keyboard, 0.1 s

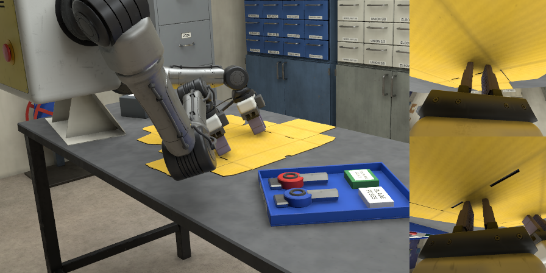R 17 462 1447, 38 92 6, -15 -1 99, 21. L 136 463 1626, 37 93 -4, 12 0 99, 20. Base. Camera 484, -2 28 96, 100 7 0

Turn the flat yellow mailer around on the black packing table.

R> a9 s2 e2 L> a2 s6 e2
